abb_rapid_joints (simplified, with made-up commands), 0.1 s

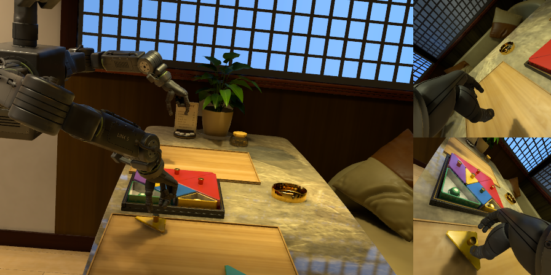R joints 101 62 -123 120 79 -30 5, 447 -171 60, 0 0 -100, 57 82 0, 38, tips 13 14 104, 20 64 105, 6 64 105, -8 34 56, -18 33 50. L joints 115 91 -109 122 68 -59 37, 471 381 201, 10 0 -99, -99 0 -10, 25, tips 12 -13 104, 13 -66 105, 5 -37 62, -8 -34 55, -18 -33 50. Torso joints 630. Base. Camera 504 -1380 539, 4 97 -23, 99 -2 10
T_ROB_R: MoveAbsJ [100.7,62.0,-123.2,120.0,79.1,-30.0,4.8], v10, fine, tool0;
T_ROB_R: g_MoveTo 37.5;
T_ROB_R: Set_thumb [12.7,14.1,104.4];
T_ROB_R: Set_index [19.7,64.2,105.3];
T_ROB_R: Set_middle [5.6,64.3,105.2];
T_ROB_R: Set_ring [-8.2,33.9,55.7];
T_ROB_R: Set_little [-18.1,33.1,50.3];
T_ROB_L: MoveAbsJ [115.0,91.4,-109.1,122.5,68.3,-59.4,37.1], v10, fine, tool0;
T_ROB_L: g_MoveTo 25.1;
T_ROB_L: Set_thumb [12.5,-13.5,104.1];
T_ROB_L: Set_index [12.5,-65.6,105.0];
T_ROB_L: Set_middle [5.3,-36.6,62.4];
T_ROB_L: Set_ring [-8.2,-33.9,55.3];
T_ROB_L: Set_little [-18.3,-33.1,49.7];
Set_torso [629.8];
Set_base [0.0,0.0,0.0];

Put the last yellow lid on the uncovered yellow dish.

T_ROB_R: MoveAbsJ [98.6,62.1,-121.8,119.5,77.8,-30.1,5.1], v100, fine, tool0;
T_ROB_R: g_MoveTo 37.9;
T_ROB_R: Set_thumb [12.8,13.9,104.5];
T_ROB_R: Set_index [19.7,64.3,105.3];
T_ROB_R: Set_middle [5.6,64.7,105.0];
T_ROB_R: Set_ring [-8.2,34.0,56.0];
T_ROB_R: Set_little [-17.8,33.2,49.9];
T_ROB_L: MoveAbsJ [115.3,91.4,-108.8,122.4,68.7,-59.8,36.9], v20, fine, tool0;
T_ROB_L: g_MoveTo 24.7;
T_ROB_L: Set_thumb [12.6,-13.8,104.1];
T_ROB_L: Set_index [12.6,-66.1,105.0];
T_ROB_L: Set_middle [5.4,-36.5,61.9];
T_ROB_L: Set_little [-18.2,-33.1,49.8];
Set_torso [626.7];
Set_base [0.0,0.2,0.0];
